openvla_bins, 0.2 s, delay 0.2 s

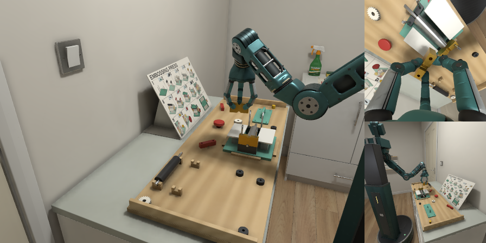R 211 -63 955, 1 91 41, -20 41 -89, 25, tips 0 -15 155, 20 12 152, -21 12 152. Base. Camera 528, -1 -91 -42

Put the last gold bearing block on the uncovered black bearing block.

143 125 138 128 136 132 17 128 128 128 128 128 128 128 128 128 128 128 128
